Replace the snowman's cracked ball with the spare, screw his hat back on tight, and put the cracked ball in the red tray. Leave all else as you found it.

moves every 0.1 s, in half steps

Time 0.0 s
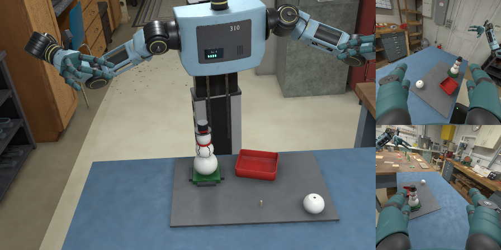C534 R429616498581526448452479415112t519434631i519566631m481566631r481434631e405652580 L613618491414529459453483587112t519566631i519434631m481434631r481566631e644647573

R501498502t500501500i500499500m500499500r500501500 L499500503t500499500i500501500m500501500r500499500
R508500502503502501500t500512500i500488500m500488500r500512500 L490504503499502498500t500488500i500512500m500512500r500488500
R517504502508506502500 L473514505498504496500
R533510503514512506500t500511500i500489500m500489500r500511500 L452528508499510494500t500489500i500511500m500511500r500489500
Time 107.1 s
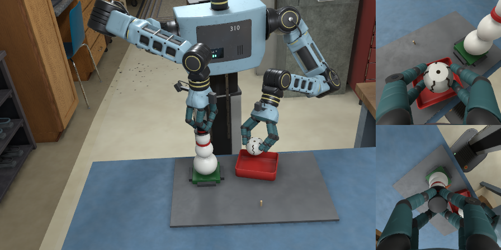C534 R503663495500600500560500580004t520489628i519509628m481506627r481494628e439585530 L544688500462577448420500560041t519529630i519472631m481470631r481531631e619677573

hold
Rt499514493i500477487m500480488r500520488
Rt499505498i500492496m500493496r500507496 Li500503499
R501496502t500499500i500501500m500501500r500499500
Rt500497500i500503500m500503500r500497500
Rt500495500i500505500m500504500r500495500
Rt499481501i500519501m500523502r500477502
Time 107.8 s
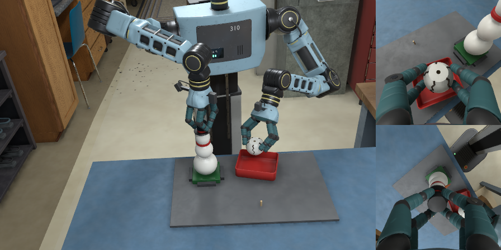C534 R503662495500600500560500580013t521485629i519514629m481509628r481491628e439585530 L544688500462577448420500560041t519529630i519472630m481470631r481531631e619677573

Rt499471502i500528501m500533503r500465502
Rt498476501i500527500m500528502r500467501
Rt499490501i500514501m500515501r500484501
Rt499501500i500503500m500504500r500497500
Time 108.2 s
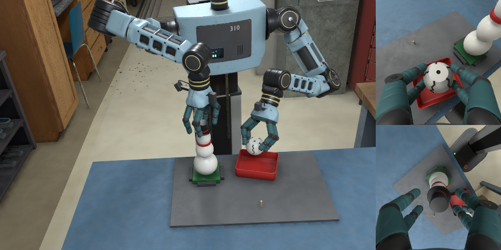C534 R503662495500600500561500579065t519459630i519540630m481538631r481459630e439585530 L544688500462577448420500560041t519529630i519472630m481470631r481531631e619677573

Ri500498501r500503501
hold
R499496503 L501500502
R499482503500496500500 L499514498
R497462504499490498500e492498507 L495528496
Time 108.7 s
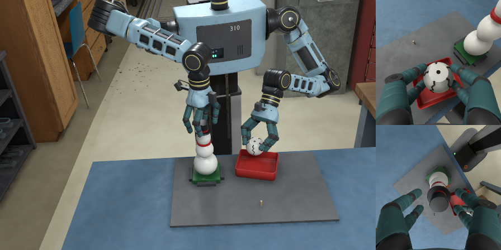C534 R503661495500600500561500580060t518462631i519538631m481538631r481462631e439585531 L544689499462577448420500560041t519529630i519472630m481470631r481531631e619677573

R488438499498484496500e477498517 L493546492
R473424496498480492500e460502526 L491552491
R443424492496478484500e431516541 L493552492r500493499
R418434487494476476500e409536554 L495544496
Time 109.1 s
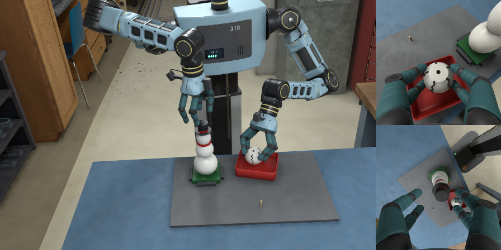C534 R499650494505600499551499586060t518462631i519538631m481538631r481462631e432585535 L543697497462577448420500560041t519529630i519472630m481470631r481531631e617678575

R409446488494478472500e408548557 L496536497
R415456486493480474500e423550551 L496528500
R435468489495484482500 L498518501
R458478493496490488500
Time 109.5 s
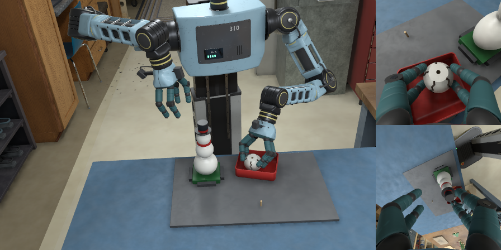C534 R484641491521598497540495592060t518462631i519538631m481538631r481462631e417594544 L542703497462577448420500560041t519529630i519472630m481470631r481530631e617679577

R478488498499494494500
hold
R499498503
hold
hold
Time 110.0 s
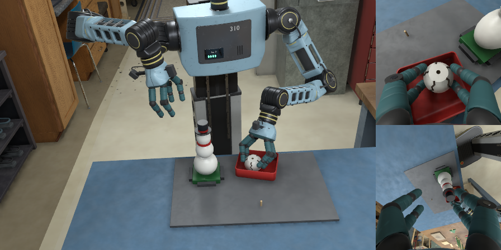C534 R482640490524597497537494593060t518462631i519538631m481538631r481462631e415595546 L542703497462577448420500560041t519529630i519472630m481470631r481530631e617679577

Lm500506499
hold
R504498503
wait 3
R501498502
